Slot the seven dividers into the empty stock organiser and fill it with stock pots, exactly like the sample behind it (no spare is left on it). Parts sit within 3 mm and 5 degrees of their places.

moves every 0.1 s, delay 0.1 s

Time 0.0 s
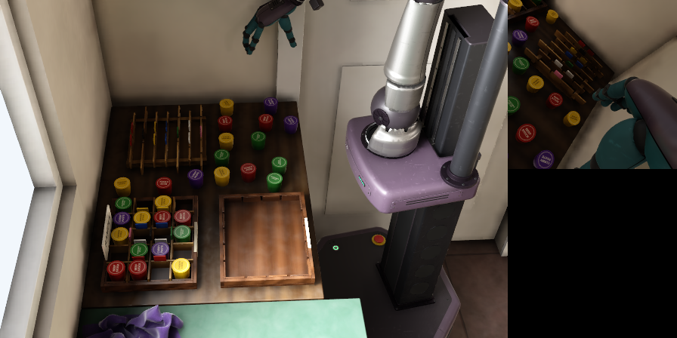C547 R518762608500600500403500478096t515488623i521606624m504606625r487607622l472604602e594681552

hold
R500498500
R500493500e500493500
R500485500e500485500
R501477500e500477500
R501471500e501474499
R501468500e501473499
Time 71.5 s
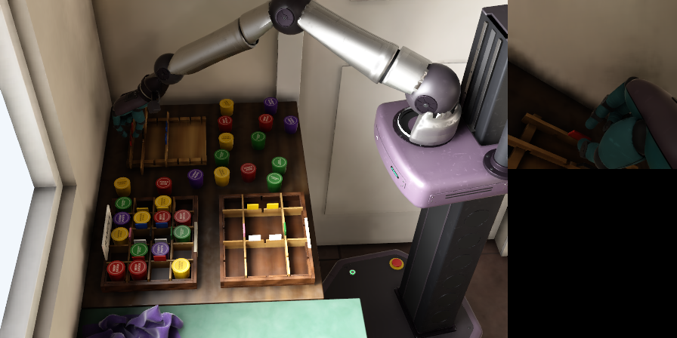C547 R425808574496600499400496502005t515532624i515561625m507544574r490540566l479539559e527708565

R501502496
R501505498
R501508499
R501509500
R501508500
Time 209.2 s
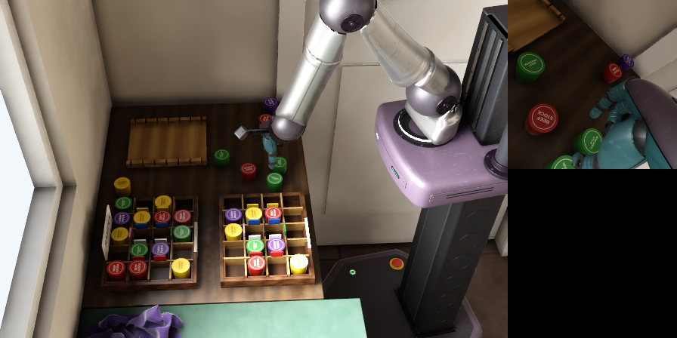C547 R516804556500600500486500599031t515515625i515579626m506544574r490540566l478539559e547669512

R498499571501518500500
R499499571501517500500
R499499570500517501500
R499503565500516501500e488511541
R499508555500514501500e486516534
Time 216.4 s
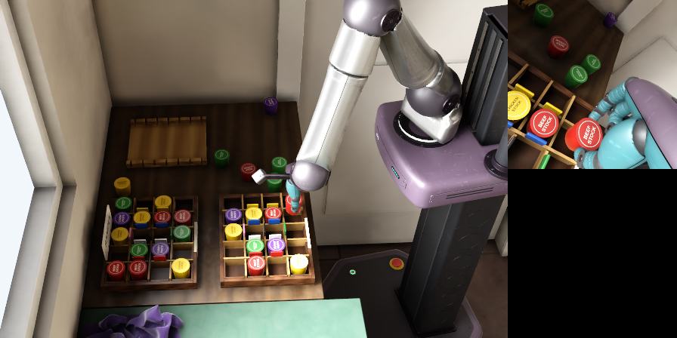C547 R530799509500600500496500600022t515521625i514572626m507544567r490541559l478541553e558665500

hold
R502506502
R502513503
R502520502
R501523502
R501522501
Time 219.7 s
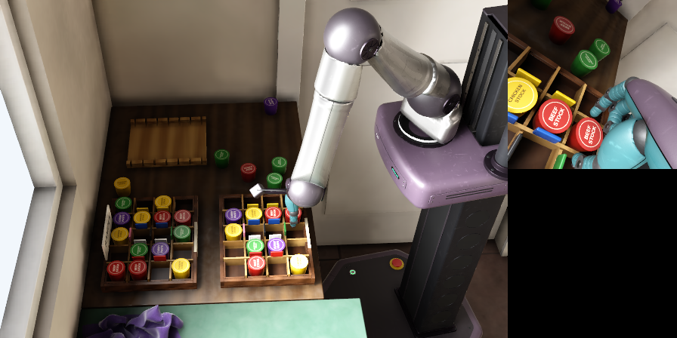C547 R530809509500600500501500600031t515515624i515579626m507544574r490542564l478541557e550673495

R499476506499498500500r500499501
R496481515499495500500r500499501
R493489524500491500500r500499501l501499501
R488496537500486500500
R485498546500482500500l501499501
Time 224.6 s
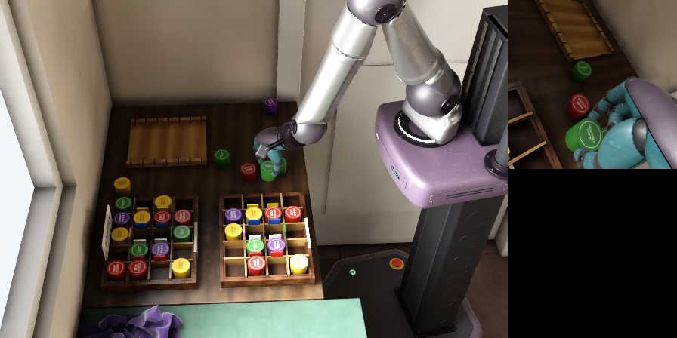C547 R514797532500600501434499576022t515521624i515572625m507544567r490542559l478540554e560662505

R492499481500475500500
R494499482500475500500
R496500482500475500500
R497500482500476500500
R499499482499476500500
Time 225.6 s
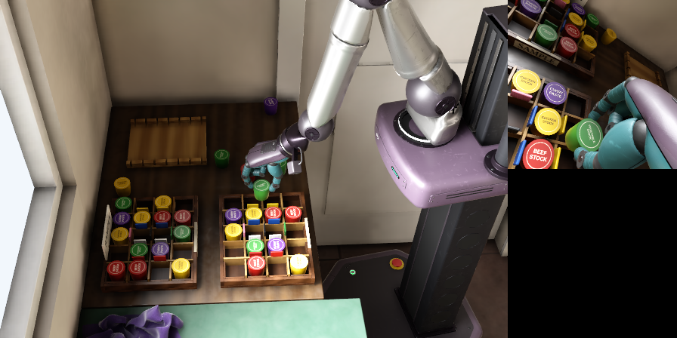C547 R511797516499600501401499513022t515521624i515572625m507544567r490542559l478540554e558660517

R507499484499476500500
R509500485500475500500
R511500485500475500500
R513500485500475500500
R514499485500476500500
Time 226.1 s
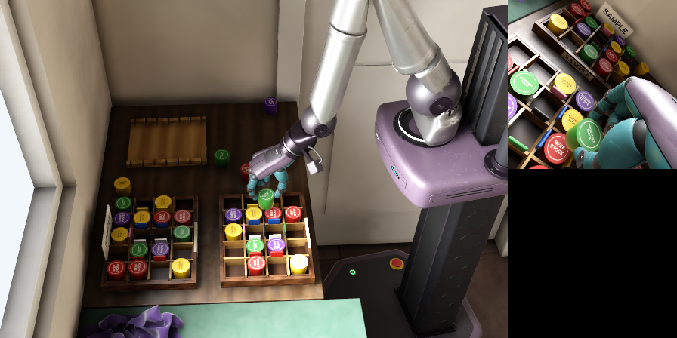C547 R515797509499600501403500477022t515521624i515572625m507544567r490542559l478540554e557660525

R516499486499476500500
R517499486499476500500
R519500486500475499500
R520500486500475499500
R522500487500475500500
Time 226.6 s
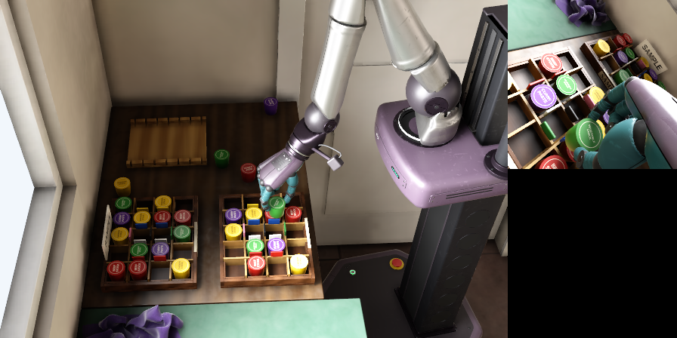C547 R522797502499600501417500444022t515521624i515572625m507544567r490542559l478540554e557660534

R523500487500476500500
R522500489499478500500
R519501490499481500500
R514504494500487500500
R509507497500493499500
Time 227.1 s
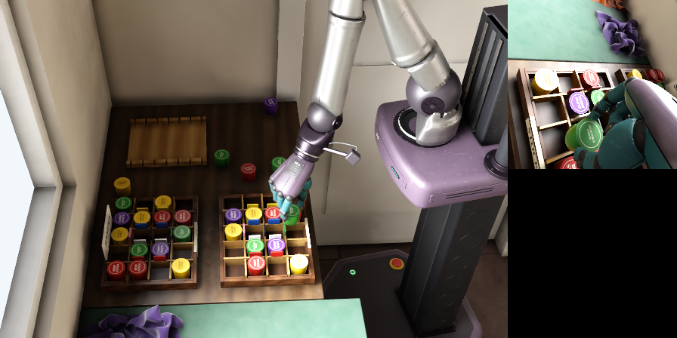C547 R530798498499600501437500422022t515521624i515572625m507544567r490542559l478540554e556661540

R505507498500497499500
R502504500
hold
hold
hold
hold
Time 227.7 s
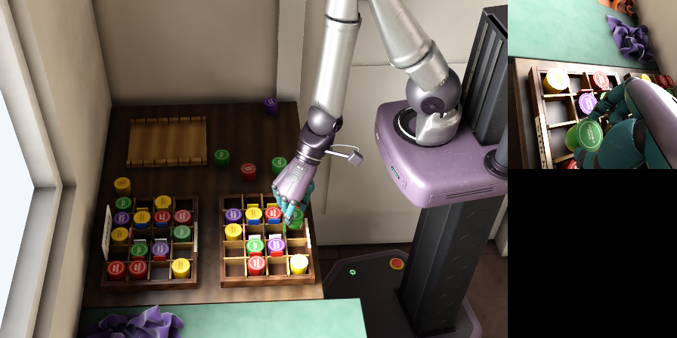C547 R531800497500600501439500421022t515521624i515572625m507544567r490542559l478540554e554662540

hold
R501499500
R501499499
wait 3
R501505500
R502511499500499500500
R502518499
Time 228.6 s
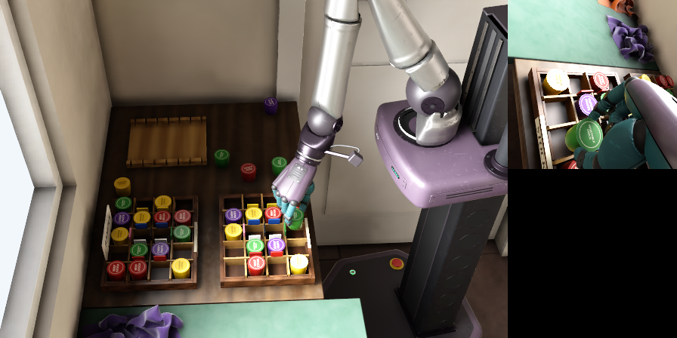C547 R531801497500600501439501421022t515521624i515572625m507544567r490542559l478540554e552664539

R501521500
R501522500
R501520501500500501500
R501516501
R501511501
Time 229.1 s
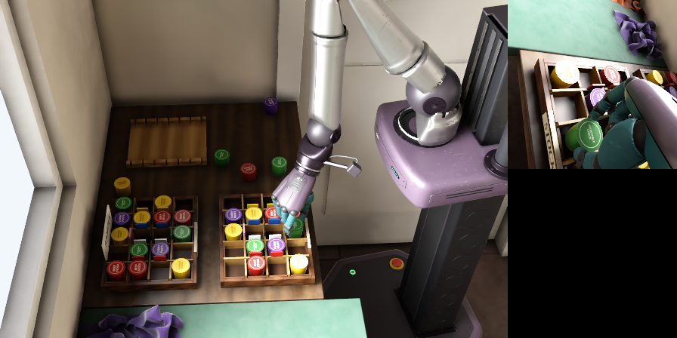C547 R531809496500600501440500420022t515521624i515572625m507544567r490542559l478540554e542672536

R501506501
hold
hold
hold
Rt500503500i500497500
Rt500501500i500501500
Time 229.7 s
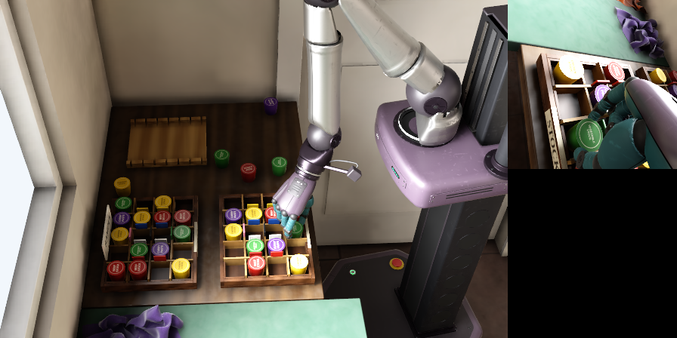C547 R531811496499600500440500420022t515521624i516571625m507544567r490542559l478540554e540673536

Rt500498500i500502500
Rt500496500i500505500
hold
hold
hold
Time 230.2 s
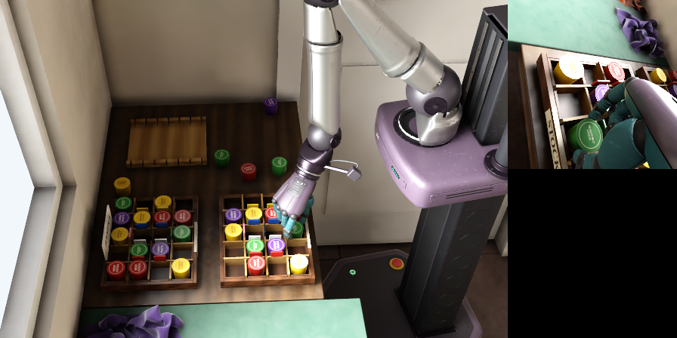C547 R531811496499600501440500420026t515518624i516574625m507544567r490542559l478540554e540673536

Ri500504501
Rt501498500
hold
R501498500t500498500i499504500
R501490500t499500500
R497483501t500501500
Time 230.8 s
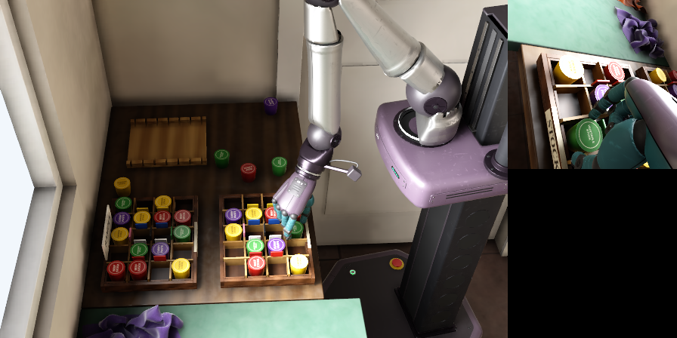C547 R531810496499600501440500420031t516515624i515578625m507544567r490542559l478540554e541672536

R491477505500502500500t500501500m500500503r500499503l500499502
R478480511500505500500m500500505r500499504l501499504
R461487517500509500500m500500506r500499505
R447494523500512499500r500499503l501500503
R440498529500515499500t499499500m500500503r500500502
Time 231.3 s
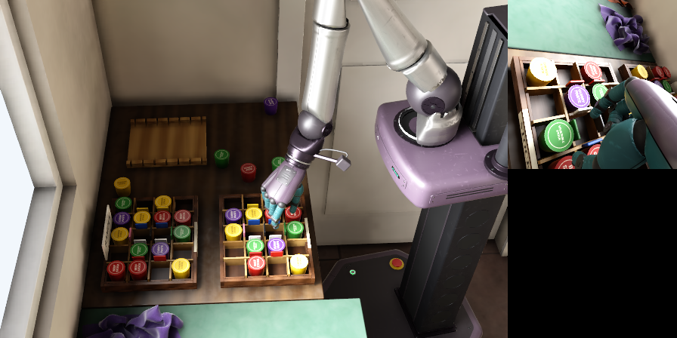C547 R517804502500600501432500427030t516516624i515578625m507544573r490540564l479539558e548667543

R439499533500517500500r500500502l500500502
R440500536500518500500
R442499540500519500500
R445499544500521500500
R450499548500522501500
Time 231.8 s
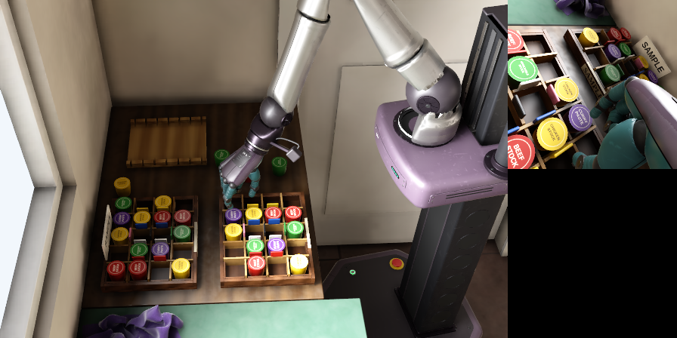C547 R494804516501600501416501446031t515515624i515578625m507544574r490541566l478539560e547672553

R457500552500523501500
R467500555500524501500
R477499558500524500500
R488499559500524500500
R499499560500524500500
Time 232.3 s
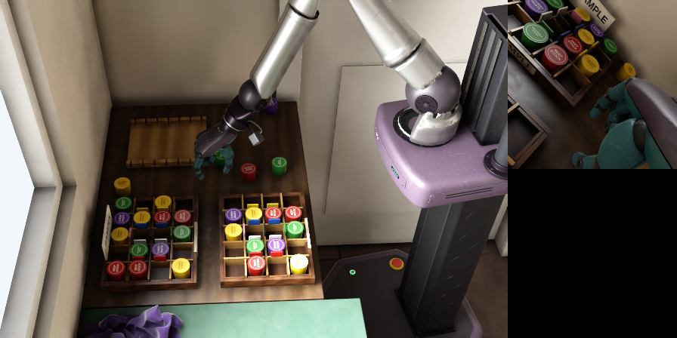C547 R481804539501600500403501477031t515515624i515578625m507544574r490541566l478539560e546674557

R508502558500523501500
R515507551500520501500
R516512539500515500500
R512515525501509500500
R507512513501505500500
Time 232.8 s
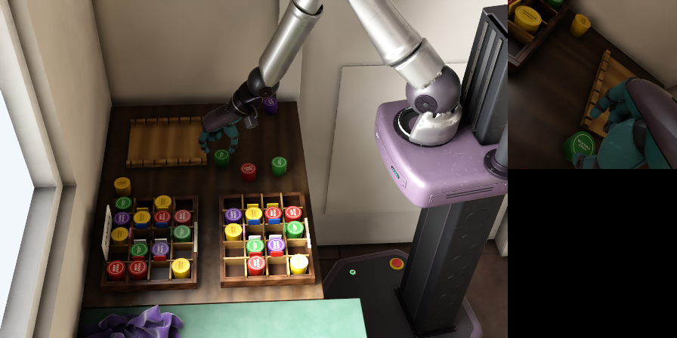C547 R485807559501600499400501504031t515515624i515578625m507544574r490541566l478539560e546674558

R504507505
hold
hold
hold
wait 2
R500504499
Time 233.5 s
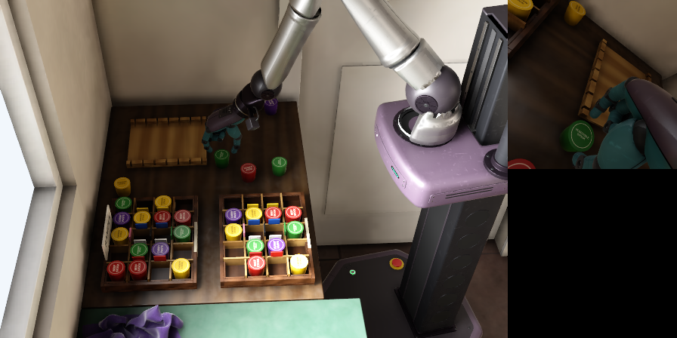C547 R486809560501600500400501505031t515515624i515578625m507544574r490541566l478539560e544675557

R500508499
R500511499
R500510499500500501500
R501508500
R501505500
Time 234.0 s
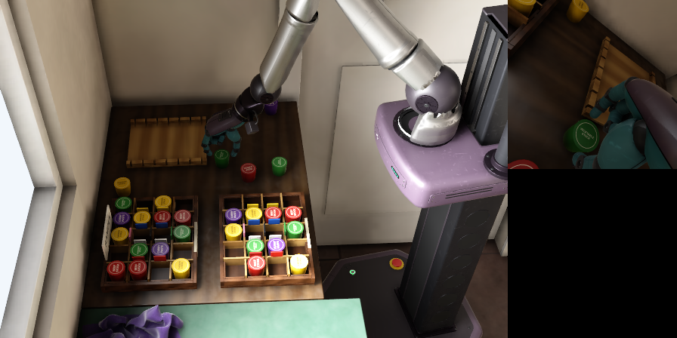C547 R486813560500600500400500505031t515515624i515578625m507544574r490541566l478539560e541678557

hold
hold
hold
Rt500505500i500495500
hold
hold
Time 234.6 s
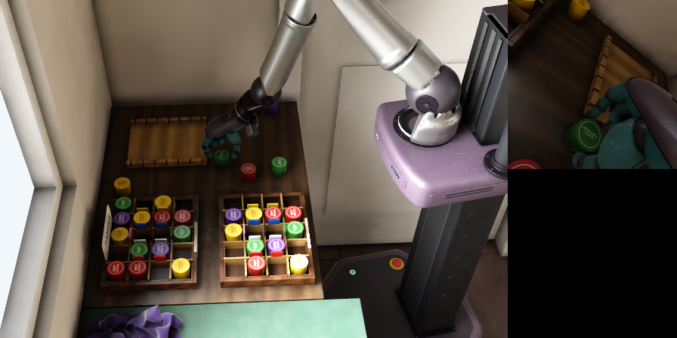C547 R485814560500600500400500505028t515517624i515576625m507544574r490541566l478539560e541679557

Rt500504500i500495500
hold
Rt500499500i501500500
Rt501503499i501496499m500500499r500500499l500500499
Rt501505499i501495499m500500497r500500497l501500497
hold
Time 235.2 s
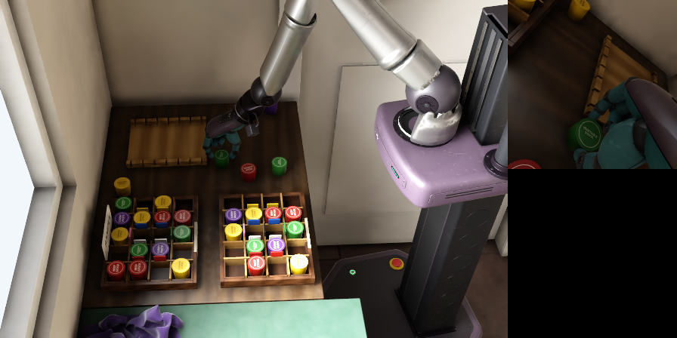C547 R485814560500600500400500505023t515520624i516572625m507544574r490541566l478539559e541679557

R501497500m500500497r500500497
R501494500m500500497r500500497l500500498
R501488500m500500497l500500498
R501482500m500500497r500500497l500500498
R501471499
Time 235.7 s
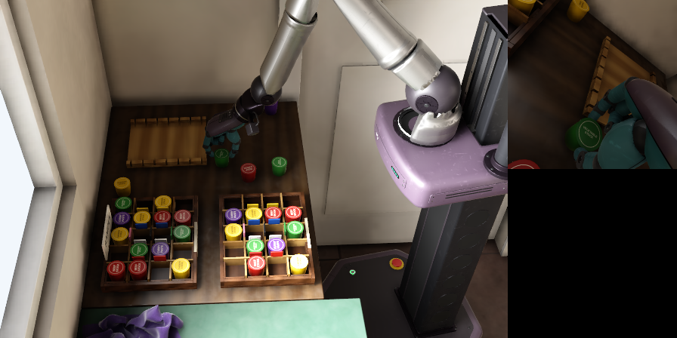C547 R485812560500600500400500505022t515521624i516572625m507544569r490540561l479539555e543676557

R502464498m500500498r500501498l500501499
R503463491500499500500
R505469481500498500500
R508480467499496500500
R510490454500494500500
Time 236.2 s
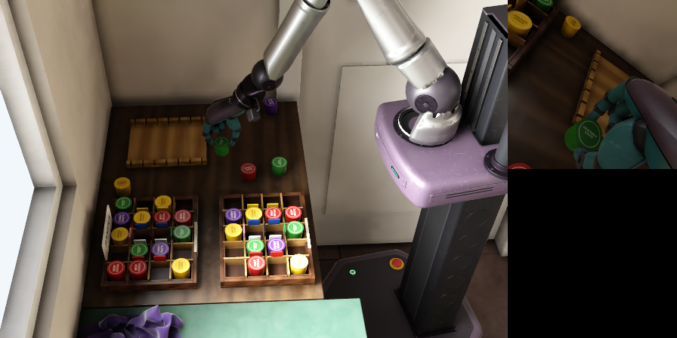C547 R487798555500600500400500503022t515521624i516572625m507544566r490541559l478540554e552667553

R512497444500492500500
R513498438500492500500
R514499437500492500500
R514499440500492500500
R512500449500493500500
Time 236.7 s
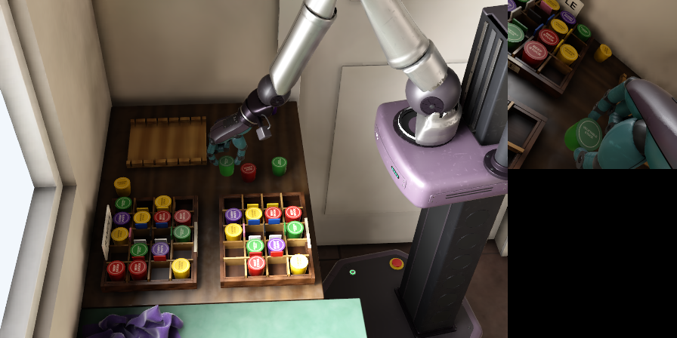C547 R491797530500600500400500492022t515521624i516572625m507544566r490541559l478540554e551664535

R509501460500495500500
R506504475500497500500
R504506486499498500500
R502506495
hold
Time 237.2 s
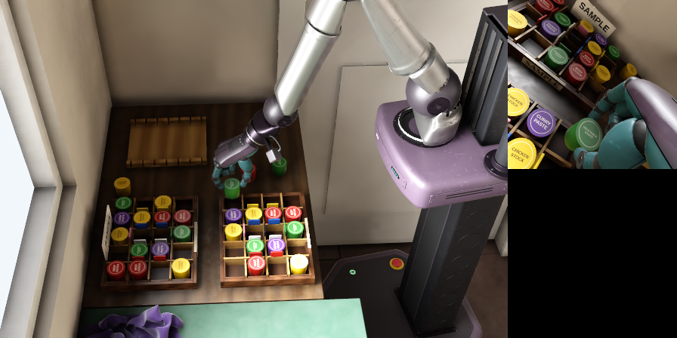C547 R494799519500600500401500487022t515521624i516572625m507544566r490541559l478540554e550664528

hold
hold
hold
R501505501
R501511501500499500500
R501518501
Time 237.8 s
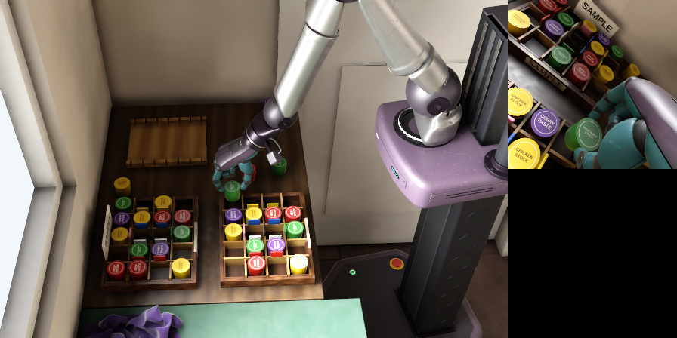C547 R494800519500600499401500487022t515521624i516572625m507544566r490541559l478540554e548666528

R501522501
R501522501
R501520501
R501516501
R501512501
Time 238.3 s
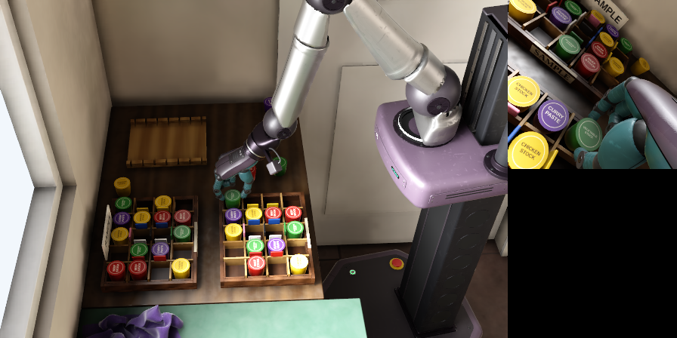C547 R494809519500600499401500486022t515521624i516572625m507544566r490541559l478540554e541672527

hold
hold
hold
hold
Rt500502500i500498500
Rt500499500i500499500
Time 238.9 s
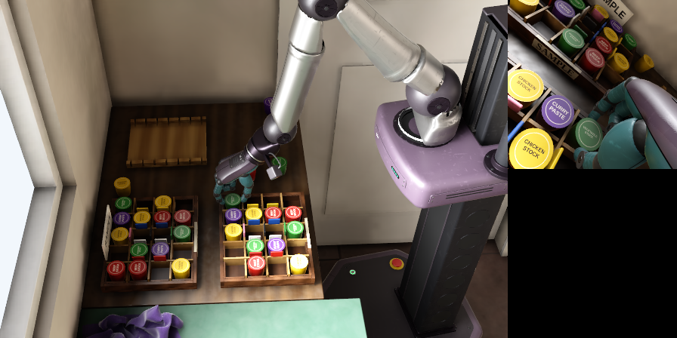C547 R494811519500600499401500486023t515520624i515572625m507544566r490541559l478540554e540674527

Rt500498500i500502500
Rt500496500i500504500
hold
Rt500498500i500503500m500500502r500500501l500500501
Rt500499500i500502500m500500504r500499504l500500502
Rm500500506r500499505
R501496500r500499505l500500502
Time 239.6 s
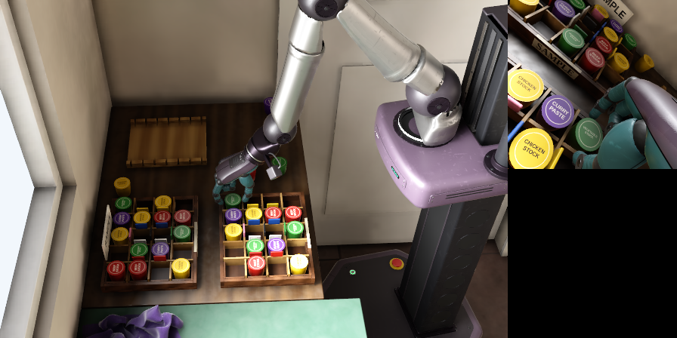C547 R494811519500600499401500486029t515517624i515577625m507544569r490541562l478540555e540674527

R501489500m499500504r500500502l500500502
R499482501t500499500r500500502
R497476501500501500500i500501500l500500502
R489478503500504500500
R478485505500508500500
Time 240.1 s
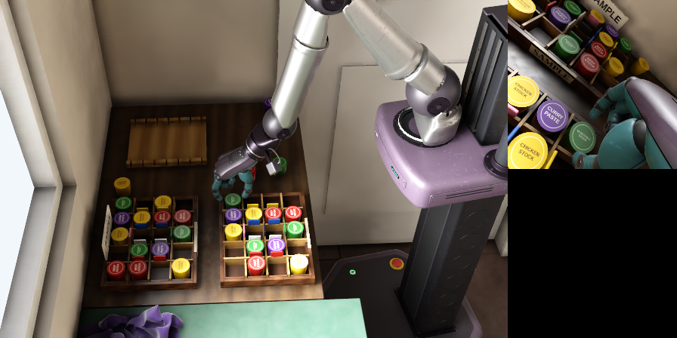C547 R493806519500600499401500487030t515516624i515578625m506544574r490540566l478540558e545669527

R464493509500513500500l501499501
R451497511500517500500
R442499513500520500500
R437499514501522500500
R436499515501523500500
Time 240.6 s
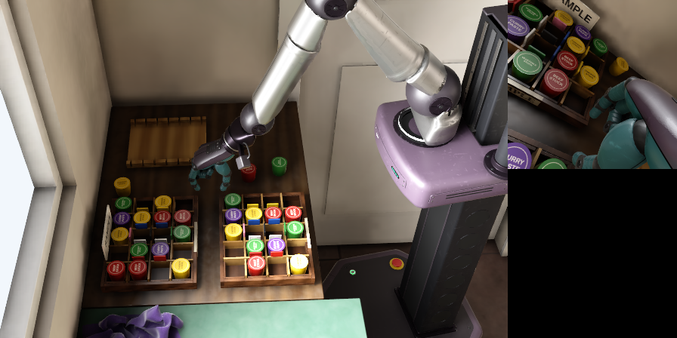C547 R472803524501600499401501512030t515516624i515578625m506544574r490540566l479539559e541673518

R435498514501523501500
R435498514500522501500
R434498514500522501500
R435498514501522501500
R436499513501522501500
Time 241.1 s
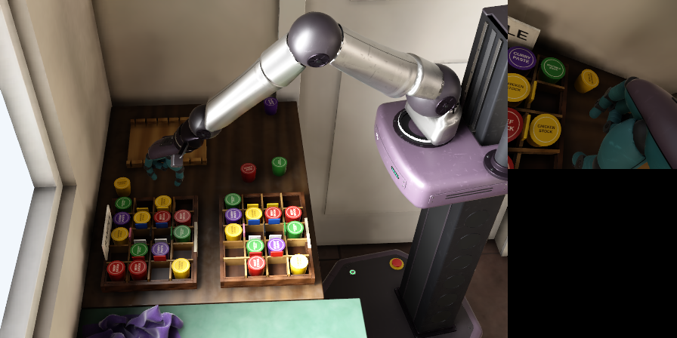C547 R447803530501600499409501541030t515516624i515578625m506544574r490540566l479539559e532691501

R442502512501520501500
R451508510501517501500
R465512508501513501500
R479514505
R490512503500504500500
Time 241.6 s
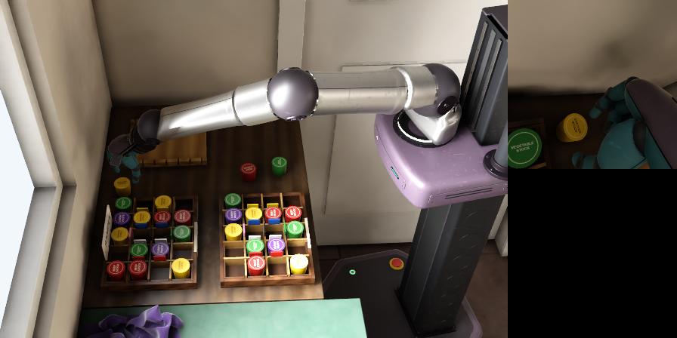C547 R425807534500600500422500563030t515516624i515578625m506544574r490540566l479539559e524714497

hold
hold
hold
hold
R501505502500500501500
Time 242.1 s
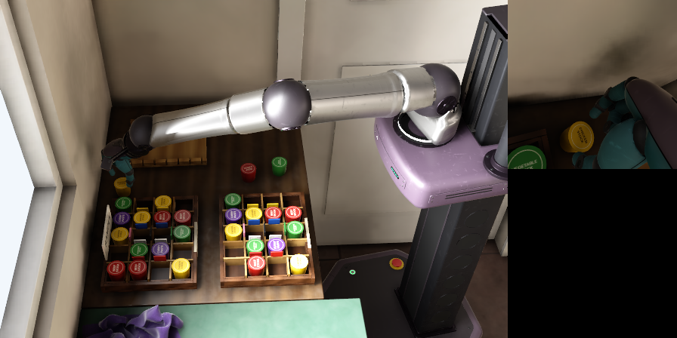C547 R424809535501600500423501564030t515516624i515578625m506544574r490540566l479539559e523717498

R501511502
R501514502500500501500
R500512501
R500509501
R501505501
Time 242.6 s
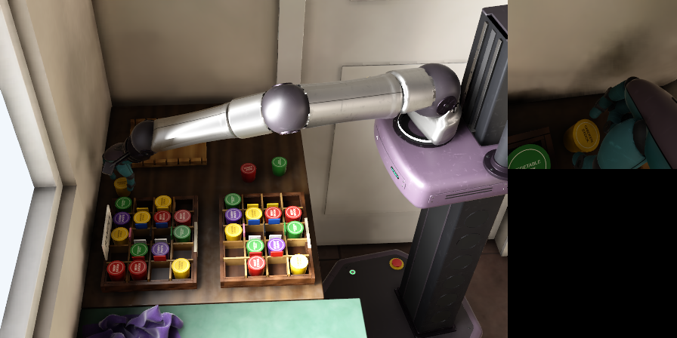C547 R424814535500600500423500564030t515516624i515578625m506544574r490540566l479539559e523720498

R501502501
hold
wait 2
Rt500505500i500495500
hold
hold
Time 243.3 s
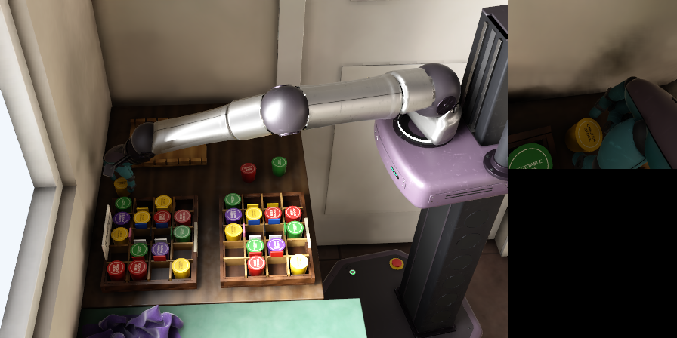C547 R424814535500600500423500564027t515518624i515576625m506544574r490540566l479539559e522721498

Rt500504500i500496500
Ri500496500
Rt500498500i500499500
Rt500503500i500497500m500500499r500500499
Rt500505499i500495499m501500497r500500497l500500497
Ri500494499
R501497501t500506499i500494499m500500497r500500497
R501493501m500500497r500500497l501501498
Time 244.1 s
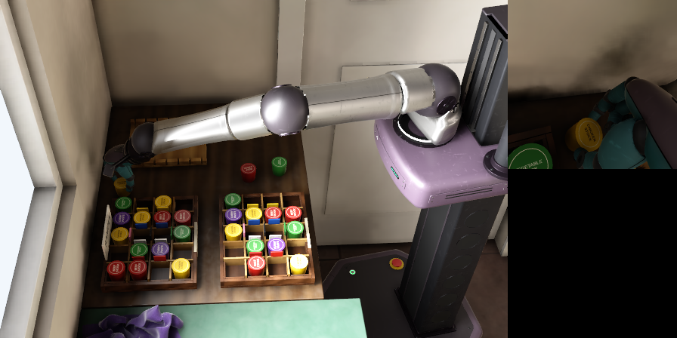C547 R424814535500600500423500564022t515521624i515572625m507544571r490540563l478539557e522721498

R501487500m500500497l501501498
R501481500m500500497r500501498l500501498
R502471500
R504463501500499500500
R512462499500495500500m500501499r500501498l500500499
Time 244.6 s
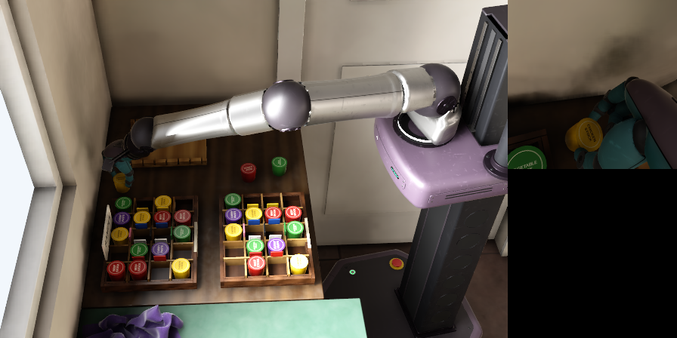C547 R424807535499600500423500564022t515521624i515572625m506544567r490541560l478541554e524714497

R523470498500490500500
R536482496500485500500
R545491494500481500500
R552497493500478500500
R554499493500477500500
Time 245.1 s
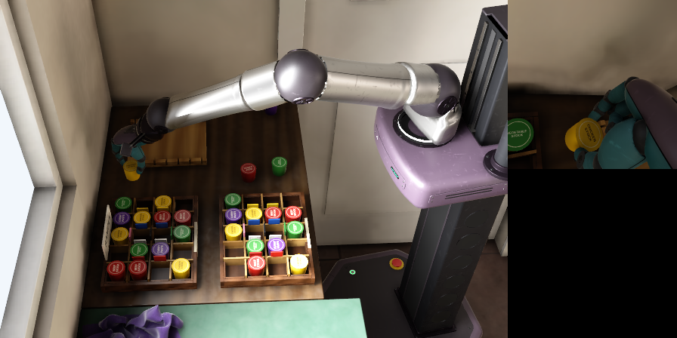C547 R436797533499600500413499549022t515521624i515572625m506545566r490541559l478541553e532692501

R555500492500476500500
R555500492500476499500
R555499491500476499500
R554499492500476500500
R554499492500476500500
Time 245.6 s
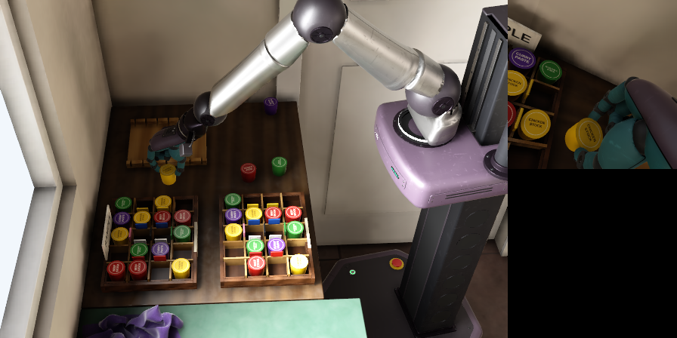C547 R459798530500600501401500517022t515521624i515572625m506545566r490541559l478541553e540674522

R554499492499476500500
R554499492499476500500
R555499492499476499500
R555500492499476499500
R554500492499476499500
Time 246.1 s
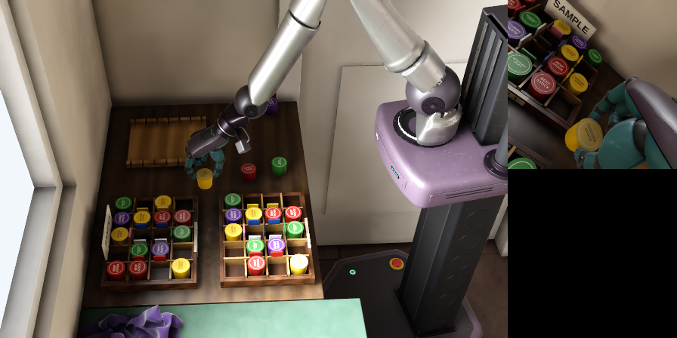C547 R481798526499600501402499482022t515521624i515572625m506545566r490541559l478541553e549667546

R554501493499476500500
R554500493500477500500
R555500493500477500500
R554501493500477499500
R549502494499479499500e520506538
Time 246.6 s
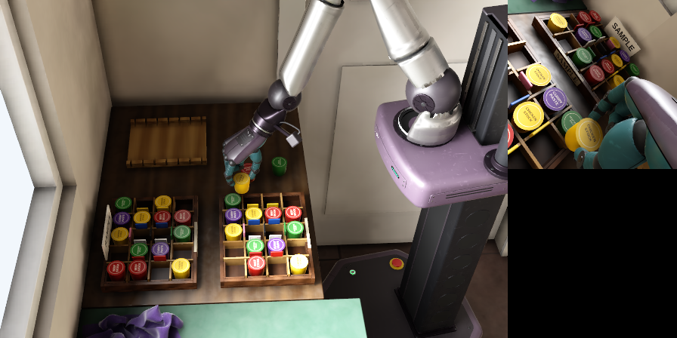C547 R504797522498600501414499449022t515521624i515572625m506545566r490541559l478541553e559667563

R541503495499482499500e516507532
R528505496499488499500e508508521
R517508498e500508512
R508507499500497499500
hold
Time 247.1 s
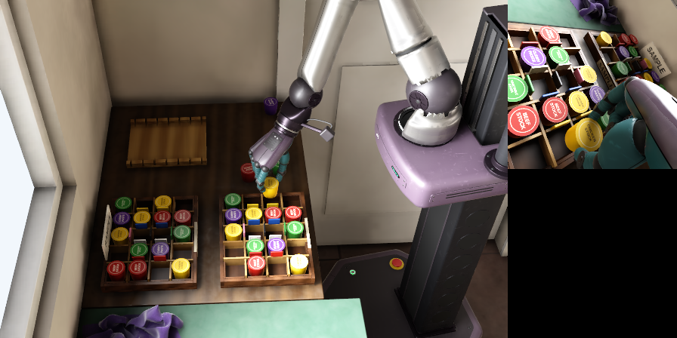C547 R517800520499600500426499433022t515521624i515572625m506545566r490541559l478541553e562669571

hold
hold
hold
R501503499500499500500
R501509498
R501516498
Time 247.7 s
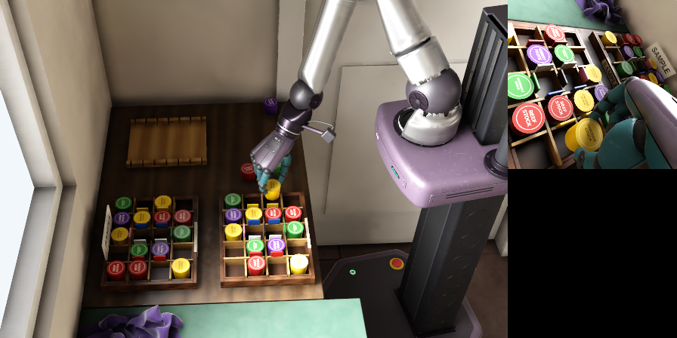C547 R518801520500600500427500432022t515521624i515572625m506545566r490541559l478541553e560671572

R501520499500499501500t499505499
R501521500
R500520500
R501516500
R501512500
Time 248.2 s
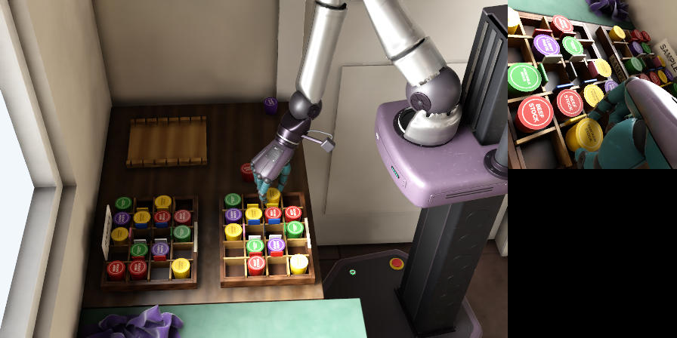C547 R518809520499600500428499431022t514521624i515572625m506545566r490541559l478541553e551676570

hold
hold
R501501500
hold
hold
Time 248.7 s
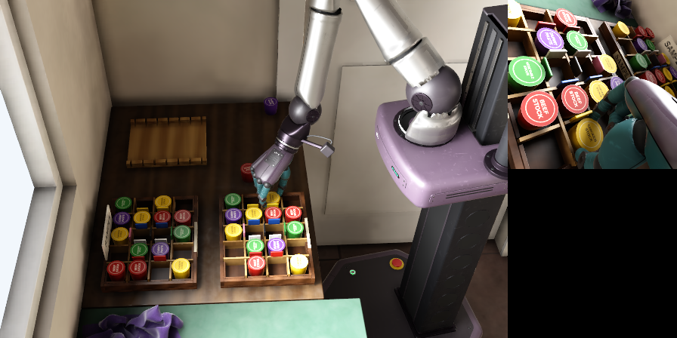C547 R518811520499600500427500431022t513521624i515572625m506545566r490541559l478541553e550677569

Rt501503500i501497500
Rt500501500i500501500
Rt500498500i500502500
Rt500496500i500504500
Rt500496500
Rt500496500
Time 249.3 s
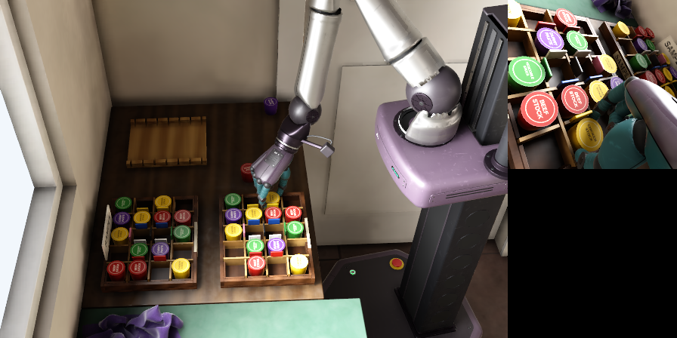C547 R518811520499600500427500431025t514519624i515573625m506545566r490541559l478541553e550677569

Rt500496500i500504500
Rt500496500
Rt500496500i500505500
hold
R501497500i500505501
R501492500t500498501i499505501
